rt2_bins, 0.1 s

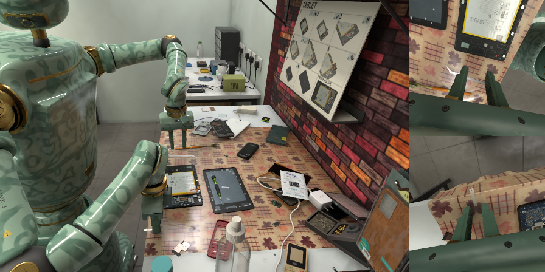R 419 -187 19, 0 -1 -100, -14 99 -1, 18. L 438 110 88, 1 0 -100, -98 -21 -1, 30. Base. Camera 561 -659 553, -3 87 -48, 100 5 1

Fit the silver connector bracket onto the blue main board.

0 119 126 129 128 128 128 213 128 128 128 128 128 128 185 128 128 128
